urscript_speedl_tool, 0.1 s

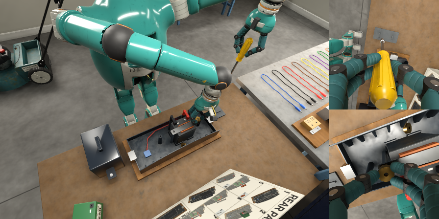R 180 585 352, -3 100 -1, -98 -3 -21, 15, tips 0 -15 144, 12 17 146, -12 16 146. L 327 378 532, 0 100 0, 61 0 -79, 13, tips 0 16 145, 12 -12 145, -12 -16 146. Base. Camera 742, 5 83 55, 100 -6 0

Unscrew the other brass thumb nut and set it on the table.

speedl(in_tool([0.000, 0.000, 0.000, 0.00, 0.00, 0.00]), a=5) # right
rq_move(217) # right
set_thumb([0.000, -0.031, 0.007]) # right
set_index([0.000, 0.023, 0.008]) # right
set_middle([0.000, 0.024, 0.009]) # right
speedl(in_tool([0.000, 0.000, 0.000, 0.00, 0.00, 0.00]), a=5) # left
rq_move(255) # left
set_thumb([0.000, 0.000, 0.000]) # left
set_index([0.000, 0.000, 0.000]) # left
set_middle([0.000, 0.000, 0.000]) # left
set_base([0.000, 0.000, 0.00])
